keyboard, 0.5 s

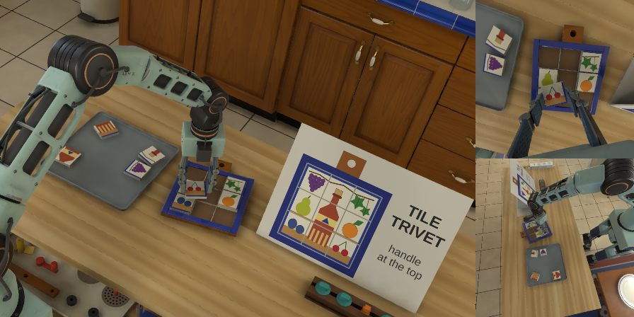R 60 1147 1067, 0 100 0, 99 0 11, 51. Base. Camera 1223, 10 70 71, 99 -14 0

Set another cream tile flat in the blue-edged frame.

> d70 f14 s41 e19 x5
